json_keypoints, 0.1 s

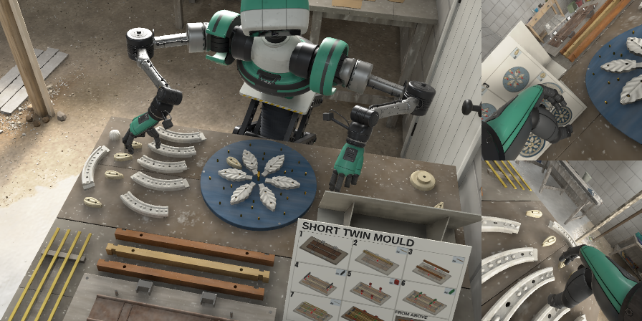R 559 -267 62, 0 1 -100, 59 -81 0, 72, tips 15 3 124, 24 90 126, 6 90 125, -10 40 66, -21 39 60. L 471 377 112, -1 -1 -100, -100 0 1, 39, tips 15 -20 125, 24 -74 126, 6 -74 126, -10 -41 66, -21 -39 60. Base. Camera 1527 523 1309, -62 -28 -73, -42 91 1
{"right": {"points": [558.5, -268.0, 181.9, 531.7, -230.2, 62.0, 586.3, -304.5, 61.8], "thumb": [14.8, 3.0, 124.3], "index": [24.0, 90.1, 125.7], "middle": [6.3, 90.4, 125.2], "ring": [-9.7, 40.0, 66.0], "little": [-21.1, 38.8, 59.8]}, "left": {"points": [471.9, 377.6, 231.8, 441.8, 376.8, 112.0, 500.7, 377.0, 111.7], "thumb": [15.4, -19.7, 124.5], "index": [23.8, -73.5, 125.7], "middle": [5.9, -73.6, 125.5], "ring": [-9.9, -40.5, 66.2], "little": [-21.2, -39.5, 59.7]}, "base": [0.0, 0.0, 0.000]}

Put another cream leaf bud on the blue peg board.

{"right": {"points": [578.9, -317.5, 179.5, 556.3, -277.6, 59.4, 601.3, -358.0, 59.6], "thumb": [15.4, 3.2, 124.3], "index": [24.0, 90.3, 125.7], "middle": [6.3, 90.5, 125.2], "ring": [-9.7, 40.1, 66.1], "little": [-20.8, 38.7, 59.8]}, "left": {"points": [472.2, 377.6, 231.4, 442.0, 376.8, 111.6, 501.0, 377.0, 111.3], "thumb": [15.5, -19.8, 124.5], "index": [23.7, -73.5, 125.7], "middle": [5.9, -73.8, 125.6], "ring": [-9.9, -40.5, 66.3], "little": [-21.0, -39.5, 59.7]}, "base": [-0.1, 0.0, 0.000]}
